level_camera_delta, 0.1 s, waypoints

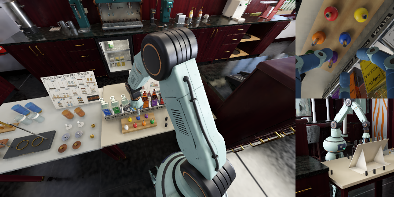R -78 643 408, 1 100 -1, -28 1 96, 43, tips 0 -30 147, 26 15 147, -26 15 146. Base. Camera 1552, 0 77 63, 100 0 0

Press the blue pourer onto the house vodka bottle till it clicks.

R499521497499504504500t500500499i500500500m500500500 B499501500
